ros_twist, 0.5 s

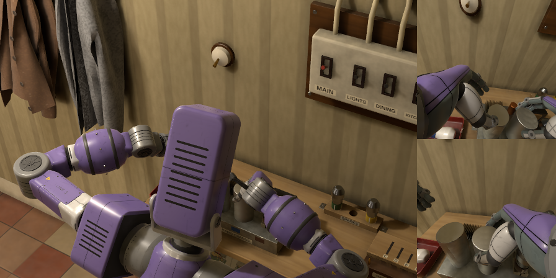R 523 147 942, 2 58 -81, 100 1 3, 49, tips 17 13 124, 21 77 125, 4 79 125, -13 73 122. L 501 264 1021, 26 -62 -74, -92 -39 -1, 54, tips 15 -12 124, 21 -81 125, 4 -81 126, -13 -82 122. Base. Camera -652 -684 2335, 60 48 -64, 60 -80 -4

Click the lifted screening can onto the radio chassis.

right_twist: {linear: {x: 0.001, y: 0.000, z: 0.021}, angular: {x: 0.00, y: 0.00, z: 0.00}}
right_gripper: {position: 0.057}
right_thumb: {thumb_x: -0.002, thumb_y: -0.062, thumb_z: 0.010}
right_index: {index_x: 0.002, index_y: 0.035, index_z: 0.005}
right_middle: {middle_x: 0.000, middle_y: 0.023, middle_z: 0.002}
right_ring: {ring_x: -0.001, ring_y: 0.013, ring_z: 0.002}
left_twist: {linear: {x: 0.000, y: 0.000, z: 0.000}, angular: {x: 0.00, y: 0.00, z: 0.00}}
left_gripper: {position: 0.055}
left_thumb: {thumb_x: 0.000, thumb_y: 0.000, thumb_z: 0.000}
left_index: {index_x: 0.000, index_y: 0.000, index_z: 0.000}
left_middle: {middle_x: 0.000, middle_y: 0.000, middle_z: 0.000}
left_ring: {ring_x: 0.000, ring_y: 0.000, ring_z: 0.000}
cmd_vel: {linear: {x: 0.000, y: 0.000}, angular: {z: 0.000}}
